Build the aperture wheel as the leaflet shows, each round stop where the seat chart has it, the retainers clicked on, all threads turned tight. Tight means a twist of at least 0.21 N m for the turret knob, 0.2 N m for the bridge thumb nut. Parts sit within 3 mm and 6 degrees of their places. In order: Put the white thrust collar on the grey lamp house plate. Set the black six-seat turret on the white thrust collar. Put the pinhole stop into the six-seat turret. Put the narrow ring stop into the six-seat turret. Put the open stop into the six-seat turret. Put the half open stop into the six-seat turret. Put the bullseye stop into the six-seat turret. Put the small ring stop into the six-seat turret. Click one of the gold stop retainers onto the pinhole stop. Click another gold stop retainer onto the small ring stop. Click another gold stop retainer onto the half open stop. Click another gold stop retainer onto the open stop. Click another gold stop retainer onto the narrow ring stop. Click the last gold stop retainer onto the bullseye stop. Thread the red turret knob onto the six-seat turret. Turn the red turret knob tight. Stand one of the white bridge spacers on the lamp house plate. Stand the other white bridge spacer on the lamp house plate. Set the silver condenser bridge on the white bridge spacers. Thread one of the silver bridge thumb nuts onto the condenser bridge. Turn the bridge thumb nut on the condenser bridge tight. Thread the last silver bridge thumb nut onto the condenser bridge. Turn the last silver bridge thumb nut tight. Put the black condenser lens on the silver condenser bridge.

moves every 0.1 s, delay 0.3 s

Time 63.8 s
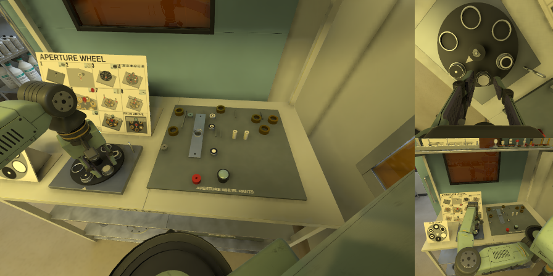C547 R421611324500600500572500570040e408556234

R539492510500499500500
R548501512
R551506513500499499500
R551508513500498499500
R552508513e500505537
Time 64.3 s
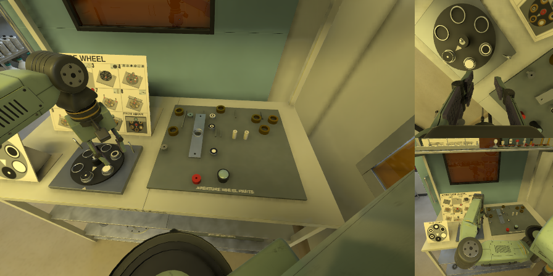C547 R438602328499600500571500570043e410549243

R551507512500499500500e501507540
R551508513500498500500
R551508513
R552507513500499499500e510509547
R551507512500499499500e512512547
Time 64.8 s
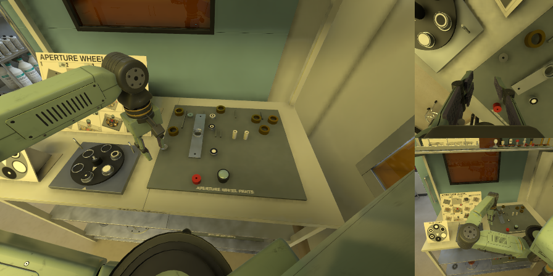C547 R465606335499600500569501572043e412548263

R551508512501498499500e518503545
R551507513
R546506512500499500500
R541506510500498499500
R531504507e516512528
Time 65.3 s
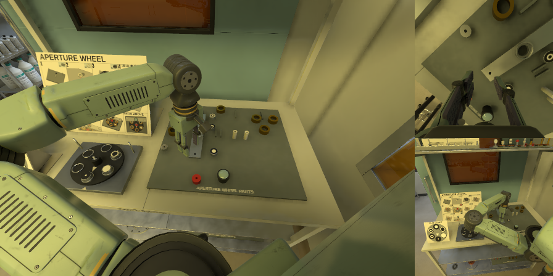C547 R493610342499600500567501574043e421549288

R521503505e510518522
R513502504e506511513
R505501502
hold
hold
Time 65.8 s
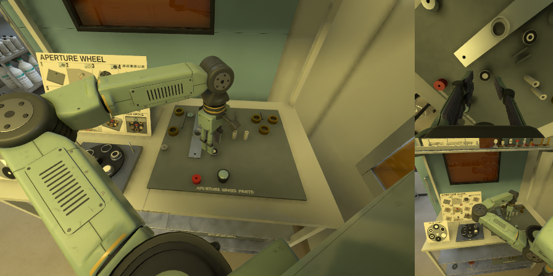C547 R508612346500600500566500575043e429553302

hold
R500509499
R499518499
R499521499
R499519499
